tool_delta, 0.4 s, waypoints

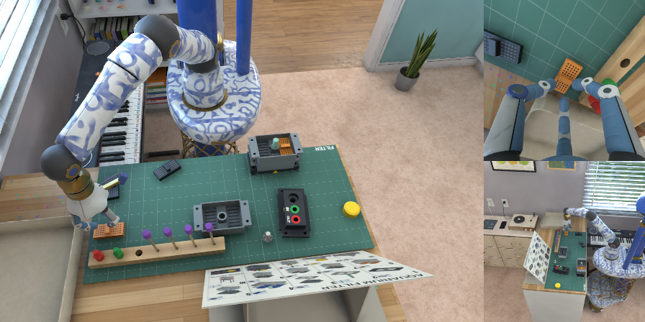R -343 795 391, 0 100 1, 12 1 -99, 29, tips 0 -23 146, 19 11 146, -20 11 147. Base. Camera 873, 2 81 59, 100 -2 0

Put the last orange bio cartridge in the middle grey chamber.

R499496540499499500501t500500500i500500500m501500499 B500500500
